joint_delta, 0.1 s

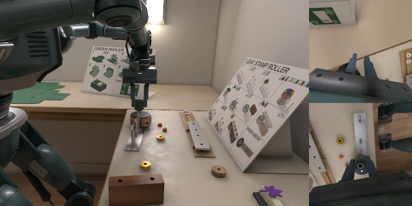R joints 102 4 -106 93 -78 75 -7, 395 56 111, 0 -1 -100, -100 -6 0, 30. L joints 113 78 -115 108 -87 85 -97, 403 401 130, 1 0 -100, 81 -59 1, 21. Torso joints 339. Base. Camera 410 -676 328, 5 96 -28, 100 -4 3

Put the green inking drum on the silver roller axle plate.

R495493499498496495507470 L500500500500500500499500 B500500500
